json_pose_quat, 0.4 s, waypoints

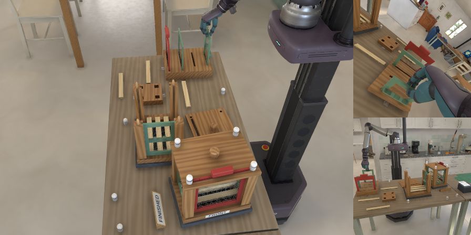R 330 -366 1028, 2 0 -100, 100 0 2, 3, tips 15 37 125, 24 55 126, 7 55 126, -10 41 60, -21 40 54. Base. Camera 643 1077 1915, -7 -69 -72, -99 10 0
{"arm": {"position": [0.330, -0.366, 1.028], "rotation": [0.008, 0.708, 0.706, 0.009], "gripper": 0.003, "thumb": [0.015, 0.037, 0.125], "index": [0.024, 0.055, 0.126], "middle": [0.007, 0.055, 0.126], "ring": [-0.010, 0.041, 0.060], "little": [-0.021, 0.040, 0.054]}, "base": [0.000, 0.000, 0.000]}

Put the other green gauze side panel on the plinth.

{"arm": {"position": [0.329, -0.366, 1.038], "rotation": [0.007, 0.708, 0.706, 0.009], "gripper": 0.000, "thumb": [0.015, 0.044, 0.122], "index": [0.023, 0.052, 0.125], "middle": [0.006, 0.050, 0.124], "little": [-0.021, 0.041, 0.054]}}
